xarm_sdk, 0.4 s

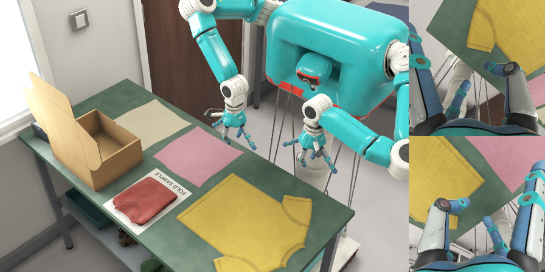R 376 -123 208, 0 0 -100, -100 0 0, 33, tips 0 -24 123, 92 0 112, 0 23 123, -92 0 112. L 296 134 210, 1 -1 -100, 100 0 1, 34, tips 0 24 123, 96 0 108, 0 -24 123, -96 0 109. Base. Camera 1312 677 1257, -54 -54 -64, -69 72 -3
right.set_servo_cartesian([375.7, -123.3, 208.3, 179.9, -0.2, -89.9])
right.set_gripper_position(225)
right.move_thumb(0.0, -23.5, 123.4)
right.move_index(92.2, 0.0, 112.1)
right.move_middle(0.0, 23.3, 123.2)
right.move_ring(-92.2, 0.0, 112.1)
left.set_servo_cartesian([296.2, 133.9, 209.6, 179.6, 0.4, 90.2])
left.set_gripper_position(229)
left.move_thumb(0.0, 23.7, 123.3)
left.move_index(96.5, 0.0, 108.4)
left.move_middle(0.0, -23.7, 123.1)
left.move_ring(-95.6, 0.0, 109.2)
base.move(0.0, 0.0, 0.0)

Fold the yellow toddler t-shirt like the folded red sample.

right.set_servo_cartesian([375.3, -122.6, 162.6, 179.9, -0.2, -89.9])
right.set_gripper_position(224)
right.move_thumb(0.0, -23.6, 123.4)
right.move_index(96.1, 0.0, 108.1)
right.move_middle(0.0, 24.2, 123.0)
right.move_ring(-96.1, 0.0, 108.1)
left.set_servo_cartesian([296.1, 133.8, 163.7, 179.6, 0.4, 90.2])
left.move_thumb(0.0, 23.8, 123.3)
left.move_index(96.5, 0.0, 108.6)
left.move_middle(0.0, -23.4, 123.7)
left.move_ring(-96.5, 0.0, 108.7)
base.move(0.2, 0.0, 0.0)
